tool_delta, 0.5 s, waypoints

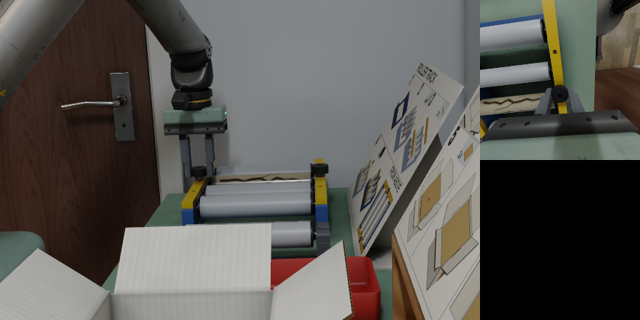R -95 310 1355, 0 100 0, -99 0 12, 30. Camera 400, -1 21 98, 100 6 0

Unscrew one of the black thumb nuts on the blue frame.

R503501498500500365470
